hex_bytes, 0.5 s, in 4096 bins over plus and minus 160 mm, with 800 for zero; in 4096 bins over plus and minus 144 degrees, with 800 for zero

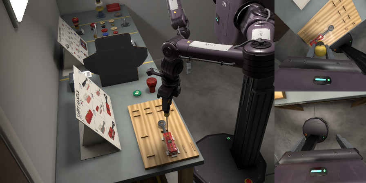R 193 918 1353, 2 98 -17, -25 17 95, 110. L 47 753 849, -12 99 8, 54 0 84, 33. Base. Camera 1851, -6 62 78, 99 10 0

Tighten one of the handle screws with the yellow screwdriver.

8008008008008008000007F881485384280662EFFF800800800
